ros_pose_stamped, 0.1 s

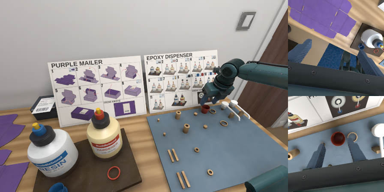R 478 -486 85, 26 -4 -97, -16 -99 0, 53. L 412 442 423, 0 0 -100, 16 -99 0, 110. Base. Head -19 36. Camera 112 -28 487, 76 -26 -59, -32 -95 0
right_pose: {position: {x: 0.4784, y: -0.4860, z: 0.0847}, orientation: {x: 0.988, y: -0.079, z: 0.131, w: 0.012}}
right_gripper: {position: 0.0530}
left_pose: {position: {x: 0.4121, y: 0.4420, z: 0.4229}, orientation: {x: -0.997, y: -0.082, z: 0.002, w: 0.000}}
left_gripper: {position: 0.1100}
base: {forward: 0.0000, left: 0.0000, turn_left: 0.000}
head: {pan: -0.328, tilt: 0.637}

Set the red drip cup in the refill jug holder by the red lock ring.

right_pose: {position: {x: 0.4784, y: -0.4871, z: 0.0798}, orientation: {x: 0.988, y: -0.079, z: 0.133, w: 0.013}}
left_pose: {position: {x: 0.4118, y: 0.4421, z: 0.4229}, orientation: {x: -0.997, y: -0.082, z: 0.002, w: 0.000}}
base: {forward: 0.0001, left: -0.0003, turn_left: 0.000}
head: {pan: -0.326, tilt: 0.636}
